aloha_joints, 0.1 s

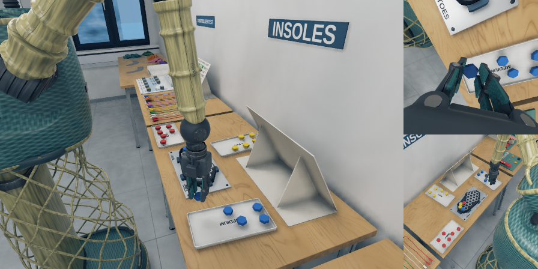R joints 136 23 -19 126 -32 -6 -48, 503 -458 106, -1 -1 -100, 77 -64 0, 29. Torso joints 807. Base. Camera 329 -1034 641, 28 84 -47, 94 -34 -4
[2.376, 0.408, -0.324, 2.204, -0.560, -0.112, -0.832, 0.26, 0.807, 0.000, 0.000, 0.000]

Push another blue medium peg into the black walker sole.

[2.354, 0.322, -0.255, 2.239, -0.482, -0.088, -0.741, 0.16, 0.807, 0.000, 0.000, -0.001]
